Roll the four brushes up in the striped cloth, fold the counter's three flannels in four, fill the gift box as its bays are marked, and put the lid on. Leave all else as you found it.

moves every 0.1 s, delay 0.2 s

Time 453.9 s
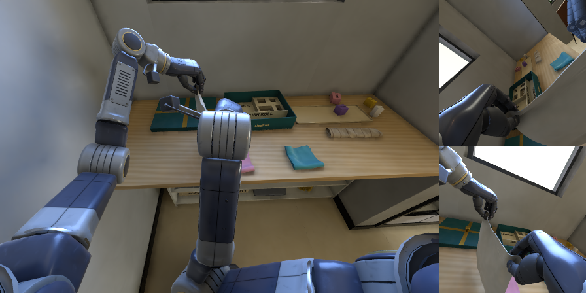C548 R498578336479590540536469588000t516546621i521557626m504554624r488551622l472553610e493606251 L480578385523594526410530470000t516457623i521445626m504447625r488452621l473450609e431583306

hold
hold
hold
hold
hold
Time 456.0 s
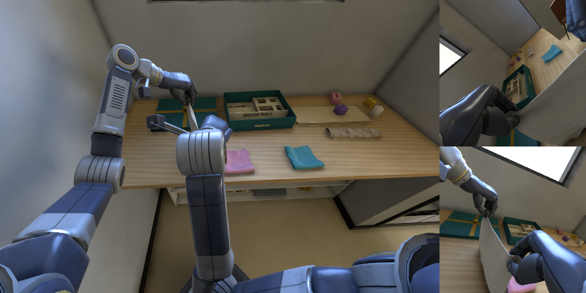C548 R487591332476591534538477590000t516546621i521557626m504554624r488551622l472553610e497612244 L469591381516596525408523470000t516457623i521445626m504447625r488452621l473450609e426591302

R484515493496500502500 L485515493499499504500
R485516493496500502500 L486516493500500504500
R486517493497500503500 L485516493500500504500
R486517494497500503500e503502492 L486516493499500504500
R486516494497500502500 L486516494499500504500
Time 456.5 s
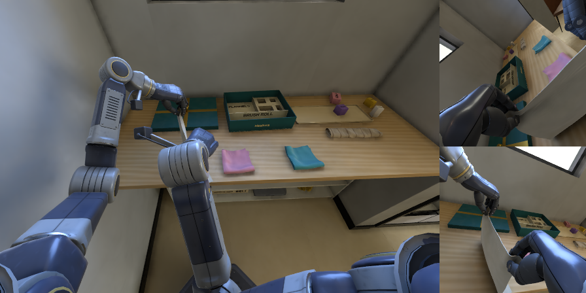C548 R478600329471592528538485591000t516546621i521557626m504554624r488551622l472553610e500615240 L459600378508597524406516469000t516457623i521445626m504447625r488452621l473450609e422596298

R485516494497500502500 L486517494500500504500e491506492
R485517494496500502500 L486517493500500505500
R486517493496500502500 L486517493499500505500
R486516493497500503500 L486517494499500504500
R486516494497499503500 L487516494500500504500
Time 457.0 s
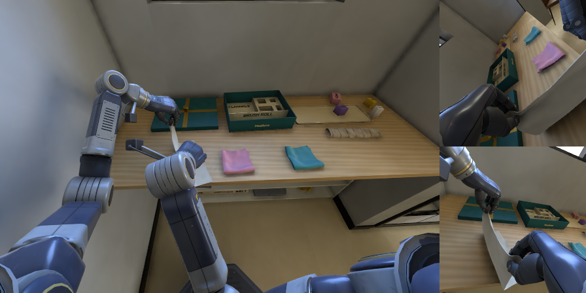C548 R469610326468592521539492592000t516546621i521557626m504554624r488551622l472553610e502617237 L451610374500597522405507469000t516457623i521445626m504447625r488452621l473450609e418601293

R487515495497499502500 L487515494500500504500
R489514495497500502500 L488513495500500503500
R491511495 L491510495499500502500
R494507496498500501500 L494507496499500502500
R498503498 L498504498
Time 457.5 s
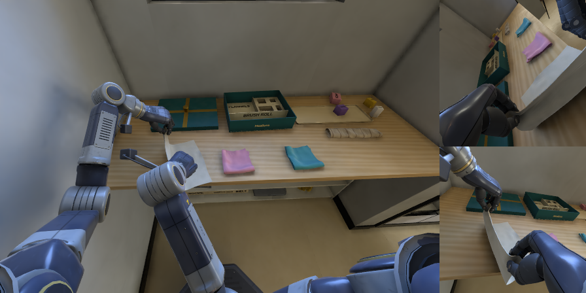C548 R461618323464592516539498592000t516546621i521557626m504554624r488551622l472553610e504618236 L443618372495597522405502469000t516457623i521445626m504447625r488452621l473450609e416604289

hold
hold
R501499499
hold
R504500500499501500500 L504500500501499502500
R508502502497502499500 L507502501500498503500
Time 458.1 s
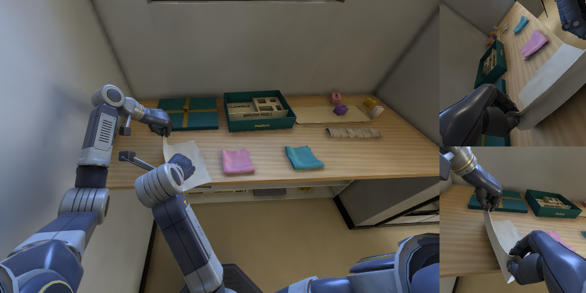C548 R461619323464592515539500592000t516546621i521557626m504554624r488551622l472553610e504618236 L442619371494598521405501469000t516457623i521445626m504447625r488452621l473450609e416605289

R512503504495503499500 L510503502500497504500
R514504505493504499500 L512504504500497506500
R515506506492504498500 L514505504500496507500
R517507507492505497500 L515506505500496507500
R517507506491505498500 L514507505500496507500
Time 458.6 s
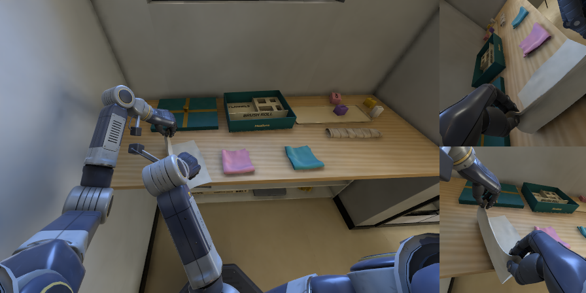C548 R467622325467594507544508589000t516546621i521557626m504554624r488551622l472553610e501616239 L447622373483597520407492464000t516457623i521445626m504447625r488452621l473450609e418605290

R516508506492505498500e491491509 L514508504500496507500
R516510506494504499500 L514510504499497506500
R516512505495503501500 L515512505499499505500
R516513505496503502500 L515513505499500505500
R515514505496503503500 L514514505498500504500
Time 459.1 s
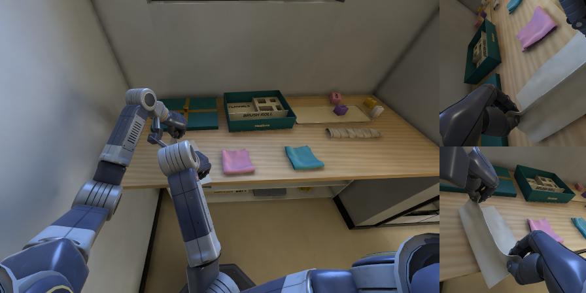C548 R474627329470595498551518584000t516546621i521557626m504554624r488551622l472553610e498613242 L453627376472594517411481459000t516457623i521445626m504447625r488452621l473450609e422604293

R514515505496503503500 L514514505498500504500
R513515505497503502500 L513514505499500504500
R512514504497502502500 L512513505499500503500
R511512503497502502500 L511512503499500503500
R509509503498502502500 L509509502499500503500
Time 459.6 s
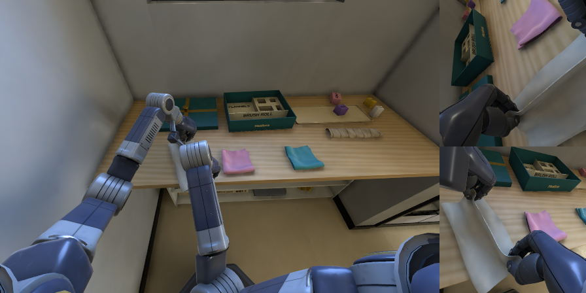C548 R482636332465593492555528579000t516546621i521557626m504554624r488551622l472553610e500615245 L461636379464592514413472460000t516457623i521445626m504447625r488452621l473450609e429602297

R507507502 L507506502
R504503500 L504503501500500501500
hold
hold
R501500499499500500500
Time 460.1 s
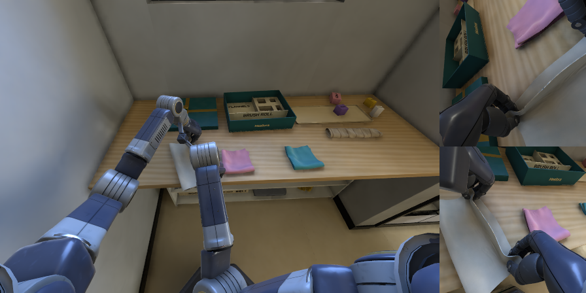C548 R485639333463592491556530577000t516546621i521557626m504554624r488551622l472553610e501616246 L463639380461591512414469460000t516457623i521445626m504447625r488452621l473450609e432602298

R501500499
R501499499t501509497i499489496m501500500r500502500l500501500 L501499499t500496498i500505498m500500499r500498501l499498500
R502498499t500495500i500499498m500507501r499510500l498509501 L502499499t500507501i500495500m500492501r499489501l497490501
Rt499480503i500512500m500516502r500516500l499517500 L503498500t499519501i500486500m500483500r499479501l499480501
R502499499t499474503i500514499m500516501r500517500l500516500 L503498500t500522501m500486500r500478500l501479500
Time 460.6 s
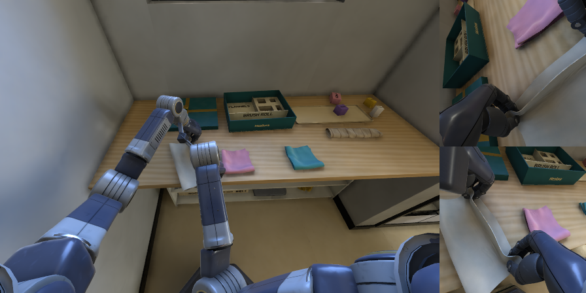C548 R485639333463592490556531577000t516546621i521558626m504556624r488554622l472555610e501616247 L464639380461591513414469460000t515458623i521444625m504445625r487449622l471447609e432602298

R503499500t499478503i500515501m500513501 L503498499i500486500m500487500r501484499l502485499
R503498500t500489501i500508500m500506500r500509500l501508499 L503498499t500508500l501492499
R502498500i500503500 L503498500
R502498500500501500500 L503498500r500499500
R503499500
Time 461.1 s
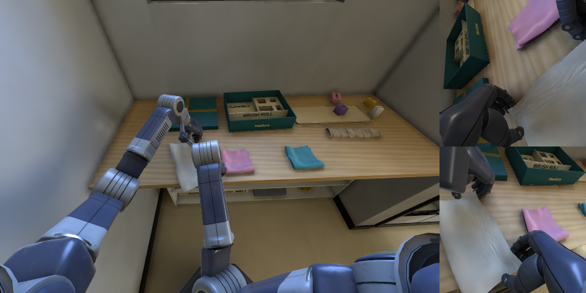C548 R486638333463592490556531577038t515520625i521573626m504574625r488573622l472574609e501616247 L465638381461591513414469460037t515479624i521427625m504427625r488426621l472425609e432601299

R503499500 L502498499
R502498500t500501500l501500500 L503498499
R502498500
R502497500 L502497500500501499500
R502494499501500499500 L502494500501501498500
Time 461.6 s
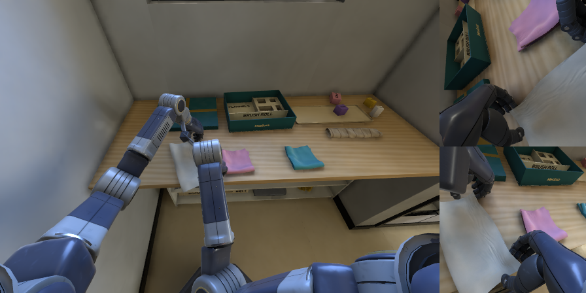C548 R487638334463592490557531576038t515520625i521573625m504574625r487574622l472576609e501616248 L466638381461591513414469460038t515480624i521427625m504427625r488426622l472425609e433601299

R502491499502500498500 L502491499502500497500
R502488499503500498500 L501488499502500497500
R502486499503500498500 L501486499501500497500
R502486499503500498500 L502485499501500496500
R503488500503500498500 L502487500502500496500
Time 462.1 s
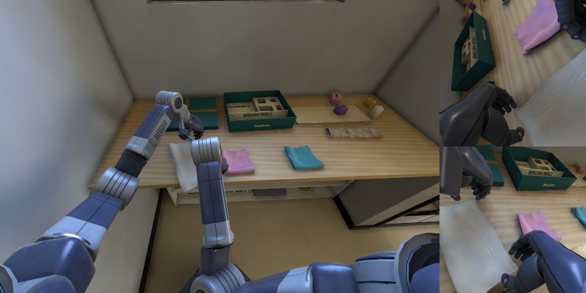C548 R488633334466594494558526577038t515521625i521573625m504574625r487574622l473576609e500615248 L467633382466593515412474460038t515480624i521427625m504427625r488426622l472425609e432600299

R502490500503500498500 L502490500502500497500
R501493499 L501493499
hold
hold
hold
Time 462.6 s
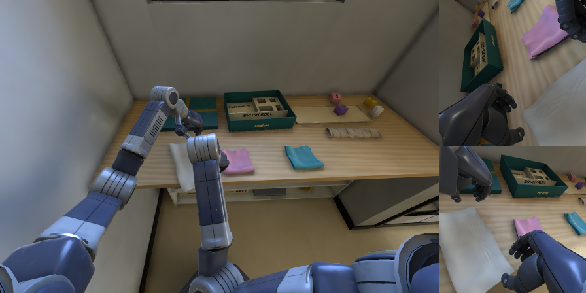C548 R488628334468595497558522578038t515521625i521573625m504574625r487574622l473576609e500615248 L467628382470594517411479459038t515480624i521427625m504427625r488426622l472425609e431600299

hold
hold
R501500500
Re498498499
R501500499
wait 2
R507498499501498499500t500499500l500501500 L500498496500498499500
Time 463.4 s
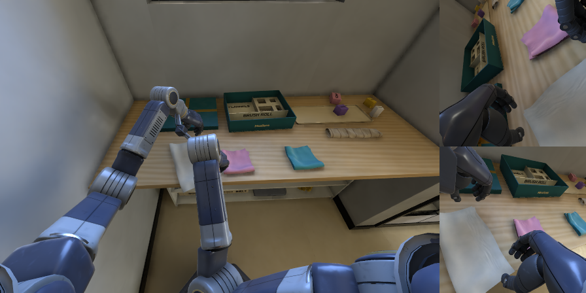C548 R488629335468595497558522578038t515521625i521573625m504574625r487574622l473576609e499614248 L467628382470594517411479459038t515480624i521427625m504427625r488426622l472425609e431600299

R515496498502496498500t500498500i500501500m500501500r500501500l500502500 L500496492500496498500t500501500m500499500l501499500
R522495497502495497500 L499495489500495497500
R526495497502495496500t500497500i500503500m500502500r500502500l500502500 L499495486500494497500i500499500r500499500l500499500e492508493
R531494497503494495500t500498500i500502500m500502500 L498494485501492497500l500499500
R534493497503493495500t500497500i500503500m500503500r500503500l500502500 L498494484501492496500t500501500m500499500
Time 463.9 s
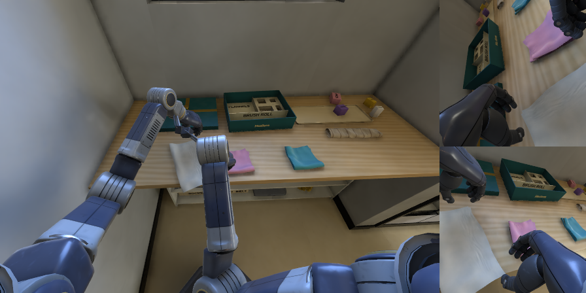C548 R497627334473596498554517583041t515519625i521575625m504575625r487575622l473578609e502617248 L467627378473595515414483453039t515480624i521426625m504426626r488426622l473424609e429603296

R534493496503492495500l500502500 L498493483500492496500r500499500l500499500
R534494496503492495500t500498500i500502500m500502500r500503500l500503500e509506504 L498493483500492496500i500499500l500499500
R535493497503493495500 L498494483500492496500
R534493497503493495500t500498500i500502500m500502500l500502500 L498495483500492496500
R534495497503493495500 L499496483501491495500
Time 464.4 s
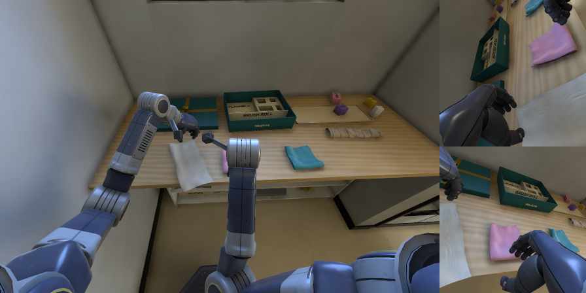C548 R516623333482598501542507590047t515516625i521578625m504578625r487579622l473581609e508622250 L465623369479597512421490439041t515481624i521425625m504425626r488425622l472423609e426610290

R534496496503494494500 L502497482502490494500
R534496496503495493500 L504499482503490494500
R534497496503495492500 L505501482504490494500
R534498496504495492500 L506502482505490494500
R534498496504495492500e513507501 L506502482505489494500
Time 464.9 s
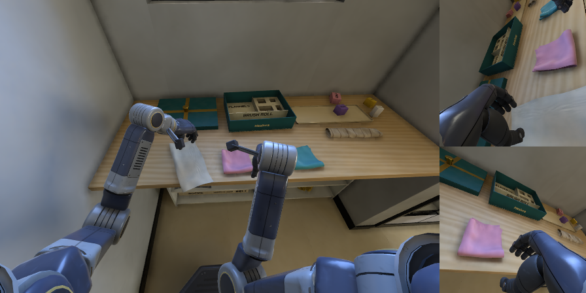C548 R535621332494600505531497595050t515514625i521579625m504580625r487579622l473582609e516626253 L467623359487598514433502425041t515481624i521425625m504425626r488425622l472423609e427619280

R535498497503495492500 L506502481505489493500
R535498497503495492500 L506502481505489493500
R534498496504495492500 L506502482505489494500
R533498496504495492500 L507503482505490494500
R531498496503496493500 L507504482506490494500
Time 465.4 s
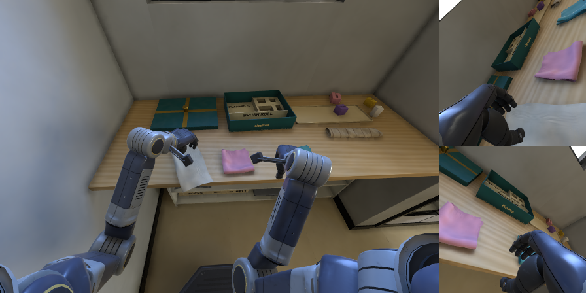C548 R555620331509599512520486597050t515514625i521579625m504580625r487579622l473582609e524630254 L470624350496597523452518414041t515481624i521425625m504425626r488425622l472423609e432629265

R527498496503496494500 L506505482507488494500
R519498497503496496500 L507507482508487495500
R512498498502497498500 L508508482508487497500
R509499499502497499500 L507509482509487498500
R509499499502497499500 L507510483510486497500
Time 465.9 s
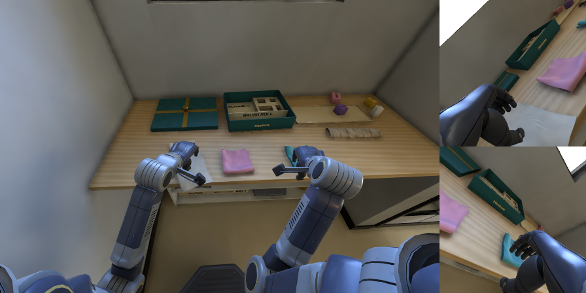C548 R568619330517597518511480597050t515514625i521579625m504580625r487579622l473582609e530632255 L474627341499593535475534409041t515481624i521425625m504425626r488425622l472423609e441636244

R509499498502497499500 L507511483510485497500
R509499498502497499500 L508511482509486498500
R509499498502497499500 L508511482509486498500
R508499498502497499500 L507511483510486497500e509492467
R507499498502497499500 L506510485510486497500e508492474
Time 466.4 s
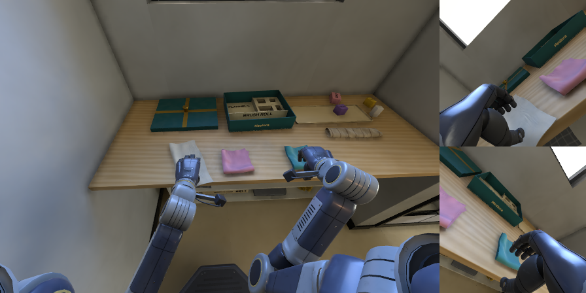C548 R573619330518596523505476597050t515514625i521579625m504580625r487579622l473582609e533633255 L478633332492586551502551414041t515481624i521425625m504425626r488425622l472423609e448635220

R506498498502497499500e500499502 L505511488510487497500
R509498498 L504516493508492499500
R511499499 L502521499506497501500
R508499499 L499517506
R504499499 L499510509
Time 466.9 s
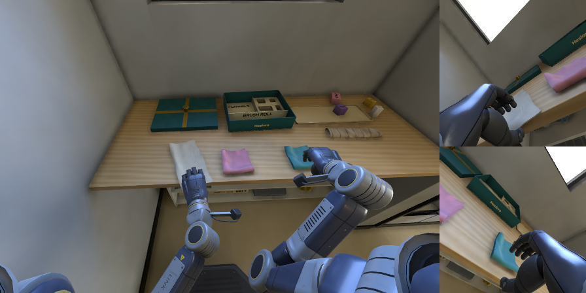C548 R578618330518595526501474596050t515514625i521579625m504580625r487579622l473582609e533633258 L481641328485577562518564425041t515481624i521425625m504425626r488425622l472423609e451632211

L498504507
R500499499
hold
hold
hold
hold
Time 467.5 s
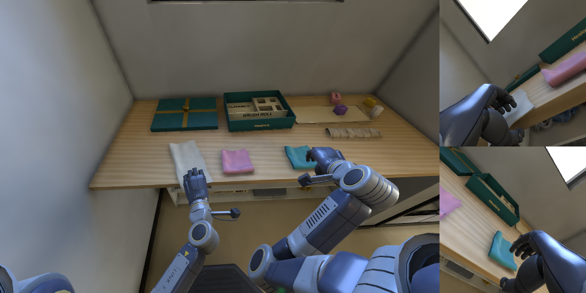C548 R579618329518595526501474597050t515514625i521579625m504580625r487579622l473582609e533632260 L480644331484577562518564425041t515481624i521425625m504425626r488425622l472423609e450633213

R499499499 L499499499
hold
R499499499
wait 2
L498500498t500499500i500501500m500501500r500502500l500502500
L497501497500501499500t500494499i500503499m500502499r500504500l500504500
L497500497t500497500i500504500m500503500r500503500l500503500
L497500497501500500500t500496500i500502500m500502500r500504500l500504500
L498501497t501491499i500505500m500503500
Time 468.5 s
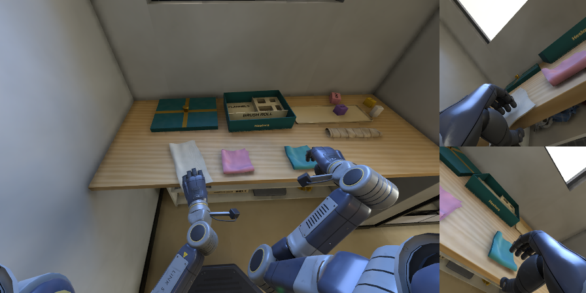C548 R579618329518595526501474597050t515514625i521579625m504580625r487579622l473582609e533632260 L480644330486577562518564425037t515478624i521427625m504426625r488427622l472425609e451632211

Lt500497500m500505500r500504500l500504500
L499500498t500501500i500501500m500501500
L499500497t500496499i500503499m500502499r500505500l500505500
Lt500501500i500499500m500501500r500504500l500505500
L500499497t500495500i500503500m500503500
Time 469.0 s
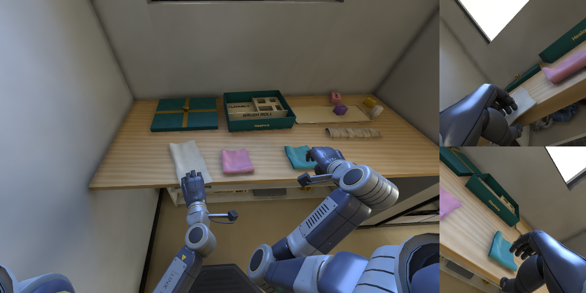C548 R579618329518595526501474597050t515514625i521579625m504580625r487579622l473582609e533632260 L479645329485576563518565426028t515474624i521431625m504431625r488432622l472430609e451631209

L500498497t499501501i500501501r500502500
L499498497t500498501i500503500m500505500r500503500l500503500
Lt500497500i500504500m500505500
L500498498t500496500i500505500m500505500r500504500l500504500
L500498497t500496500m500505500
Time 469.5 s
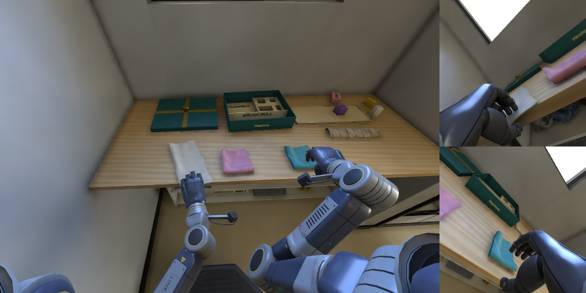C548 R579618329518595526501474597050t515514625i521579625m504580625r487579622l473582609e533632260 L479644328485576563518565426022t515471624i521434625m504435625r488437622l472436609e451631208

L500498496t500496500i500505500m500505500r500504500l500504500
L500497497t500496500i500505500m500505500
L499497498t500496500i500505500m500506500r500505500l501506500
L499497498t500496500i500505500m500506500r500505500l501506500
L500497497t500496500i500505500m500506500r500505500l500506500
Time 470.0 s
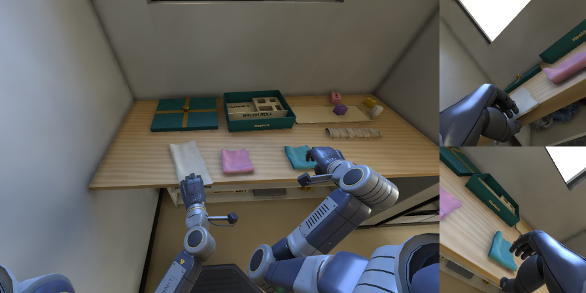C548 R579618329518595526501474597050t515514625i521579625m504580625r487579622l473582609e533632260 L479643327485576563518565426009t515465624i521441625m504442626r488442622l472441609e451630207

Lt500496500i500506500m500506499r500505500l500506500
Lt500495500i500506500m501507499r500505500l500505500
Lt500494500i500507499m501507499r500505500
Lt500492499i499507498r500504500
L499500499t500488496i499508497m500506497
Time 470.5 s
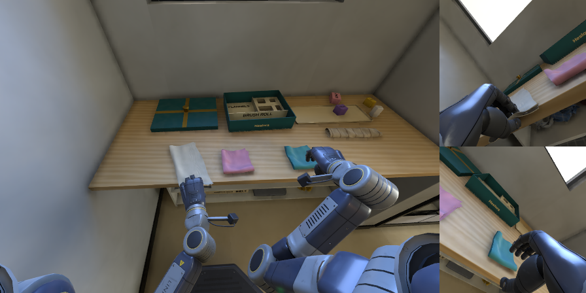C548 R579618329518595526501474597050t515514625i521579625m504580625r487579622l473582609e533632260 L479642326485576563518565426001t515463625i522447626m504447627r488450622l472450610e451630207

Lt501479492i498511495m500509495
Lt502472488i498514494m501510494
Lt502472489
hold
hold
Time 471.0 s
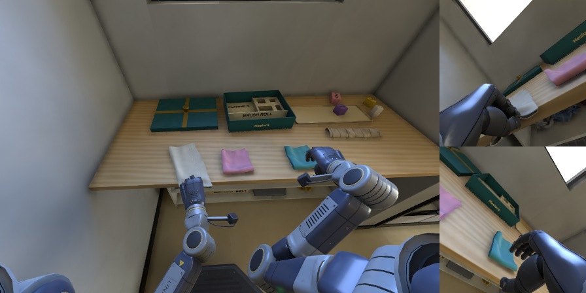C548 R579618330518595526501474597050t515514625i521579625m504580625r487579622l473582609e533632260 L479642326485576563518565426000t514463626i519450625m503449626r488453622l472451609e451630207

hold
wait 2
L500496500498499499500
L501492500496498498500
L501488499494498497500
L501485499493497497500
